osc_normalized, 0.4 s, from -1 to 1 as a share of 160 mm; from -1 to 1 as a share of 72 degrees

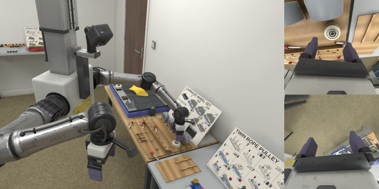R 407 -449 438, 0 0 -100, 0 -100 0, 94. L 640 221 90, -1 -4 -100, 31 -95 3, 74. Base. Camera 602 -872 932, -18 87 -46, 97 23 7

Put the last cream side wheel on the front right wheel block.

[0.000, 0.000, 0.000, 0.000, 0.000, 0.000, -1.00, 0.027, -0.022, -0.023, 0.014, -0.002, -0.021, -0.57, 0.000, 0.000, 0.000]
